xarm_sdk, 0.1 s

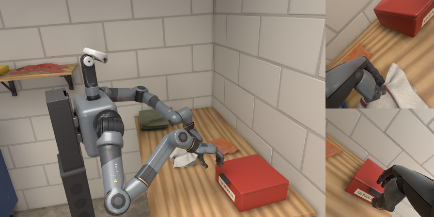R 465 -385 171, 25 -8 -97, 92 -28 26, 40, tips 17 19 123, 26 75 125, 6 75 125, -15 75 121. L 533 -96 71, -32 12 -94, -88 33 34, 0, tips 15 -25 122, 23 -41 121, 6 -43 122, -13 -47 121. Base. Camera -120 -1192 844, 38 85 -37, 90 -43 -6
right.set_servo_cartesian([464.9, -384.8, 170.6, 164.9, 0.1, 72.9])
right.set_gripper_position(356)
right.move_thumb(16.8, 18.5, 123.1)
right.move_index(26.1, 75.3, 124.6)
right.move_middle(5.6, 75.1, 124.7)
right.move_ring(-15.1, 75.3, 121.1)
left.set_servo_cartesian([533.2, -95.9, 71.1, 160.0, -0.3, -110.5])
left.set_gripper_position(4)
left.move_thumb(14.9, -25.1, 122.4)
left.move_index(23.0, -41.2, 121.4)
left.move_middle(5.6, -42.9, 122.4)
left.move_ring(-12.6, -47.3, 120.8)
base.move(0.0, 0.0, 0.0)

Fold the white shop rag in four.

right.set_servo_cartesian([465.0, -384.9, 170.6, 164.9, 0.1, 72.9])
right.set_gripper_position(357)
right.move_thumb(16.7, 18.3, 123.1)
right.move_index(26.1, 76.0, 124.6)
right.move_ring(-15.4, 75.3, 121.1)
left.set_servo_cartesian([535.5, -96.2, 69.6, 160.0, -0.2, -110.4])
left.set_gripper_position(0)
left.move_thumb(20.8, -60.3, 107.8)
left.move_index(22.2, -25.3, 111.3)
left.move_middle(5.6, -36.2, 117.9)
left.move_ring(-13.0, -47.4, 120.4)
